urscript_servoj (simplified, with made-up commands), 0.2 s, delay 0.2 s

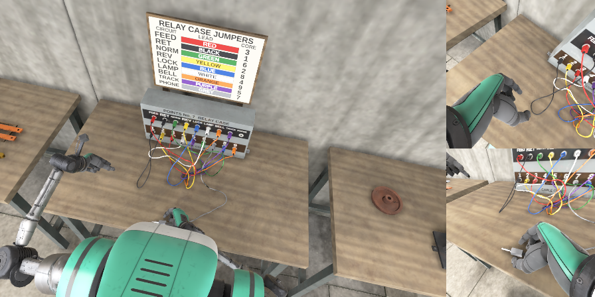R joints 25 27 -65 122 8 -57 83, 340 123 883, -8 63 -77, 99 13 0, 21, tips 15 22 124, 14 71 126, 7 44 74, -10 40 66, -22 39 60. L joints -5 62 24 112 72 -77 81, 464 386 1023, 24 -70 -67, -58 -66 48, 27, tips 15 -18 124, 15 -76 125, 6 -43 74, -10 -40 66, -22 -39 59. Torso joints 297. Base. Camera -89 -86 2055, 60 3 -80, 19 -98 11
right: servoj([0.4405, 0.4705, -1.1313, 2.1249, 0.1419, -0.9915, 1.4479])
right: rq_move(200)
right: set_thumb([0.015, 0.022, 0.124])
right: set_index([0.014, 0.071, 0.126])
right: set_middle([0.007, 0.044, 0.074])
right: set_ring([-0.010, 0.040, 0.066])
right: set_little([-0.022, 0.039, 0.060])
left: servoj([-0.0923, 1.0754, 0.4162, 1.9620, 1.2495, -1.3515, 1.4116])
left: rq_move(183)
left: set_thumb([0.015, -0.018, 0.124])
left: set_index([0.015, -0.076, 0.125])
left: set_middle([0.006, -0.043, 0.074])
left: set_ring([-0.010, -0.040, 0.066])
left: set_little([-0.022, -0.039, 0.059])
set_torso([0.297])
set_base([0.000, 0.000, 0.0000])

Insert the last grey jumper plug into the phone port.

right: servoj([0.4399, 0.4785, -1.1515, 2.0778, 0.1330, -0.9313, 1.4524])
right: rq_move(244)
right: set_thumb([0.015, 0.033, 0.124])
right: set_index([0.016, 0.058, 0.126])
right: set_middle([0.007, 0.044, 0.075])
right: set_little([-0.021, 0.039, 0.059])
left: rq_move(184)
left: set_little([-0.021, -0.039, 0.059])
